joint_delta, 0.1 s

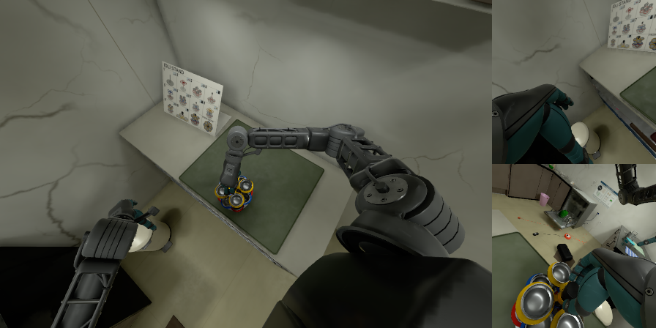R joints 27 53 -44 108 91 -78 -73, 392 -195 1013, 0 0 -100, -33 94 0, 36, tips 15 21 124, 24 72 125, 7 72 125, -10 40 66. L joints 49 37 -61 115 28 -87 63, 527 102 1107, 0 0 -100, -100 0 0, 96, tips 15 12 123, 21 -106 124, 4 -106 125, -13 -107 122. Torso joints 530. Base. Camera 201 -48 1674, 29 -35 -89, -76 -65 0

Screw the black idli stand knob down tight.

R606436411422521335279498t500503500i500498500m500498500r500500500 L500500500500501500500500 B500500500
